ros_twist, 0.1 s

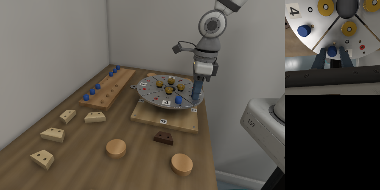R 333 -141 111, 0 0 -100, -32 -95 0, 32. Base. Camera 575 338 388, -10 -86 -51, -99 9 6

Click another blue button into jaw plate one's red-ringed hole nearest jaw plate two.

twist: {linear: {x: 0.022, y: -0.018, z: 0.086}, angular: {x: 0.00, y: 0.00, z: 0.00}}
gripper: {position: 0.032}
cmd_vel: {linear: {x: 0.000, y: 0.000}, angular: {z: 0.00}}
